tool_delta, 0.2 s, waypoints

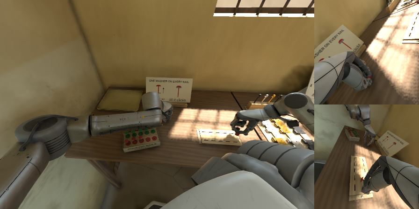R 396 499 331, -13 97 -20, -84 0 54, 0, tips 19 45 122, 19 57 123, 7 48 70, -11 46 61. L 52 535 445, 0 100 0, -59 0 -81, 2, tips 17 -39 133, 25 -59 135, 7 -56 135, -11 -47 60. Base. Head -34 43. Camera 1386, 0 68 73, 100 0 0

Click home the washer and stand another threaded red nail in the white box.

R500500501500500499500t500504498i500498499m500500500r500500500 L500500494500500502498t500486496i499505498m499508496r500500500 B500500500 E502500
